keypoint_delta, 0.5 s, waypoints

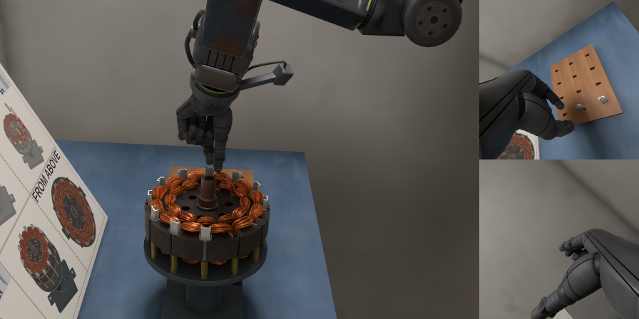R -156 183 996, -63 -12 -77, -77 -5 64, 81, tips 13 -10 103, 18 89 104, 3 90 105, -11 90 102, -24 88 86. L -11 445 851, 6 98 -19, 33 -20 -92, 11, tips 13 -23 105, 12 -56 106, 6 -36 62, -9 -33 56, -18 -32 50. Base. Camera 572, 3 46 89, 100 -6 0

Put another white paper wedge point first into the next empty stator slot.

R500500500 L504561527474500499494498494t499500499i500500500m500500500l500500500 B500500500
